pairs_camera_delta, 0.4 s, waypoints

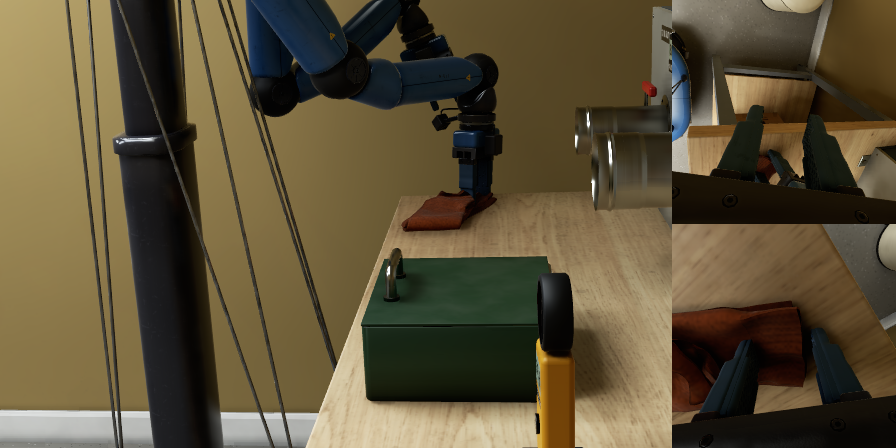R 260 -54 1860, 1 98 19, 59 -16 79, 47. L 220 -250 2016, 41 90 18, 90 -36 -24, 36. Base. Camera 453, -6 -96 -25

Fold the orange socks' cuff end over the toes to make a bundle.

R: position x=+0 y=+3 z=+1 rotation rx=-0.3 ry=-0.1 rz=+0.4 grip=-38 | L: position x=+1 y=+0 z=+0 rotation rx=+0.0 ry=+0.0 rz=+0.1 | base forward=+0 left=+0 turn_left=+0.0
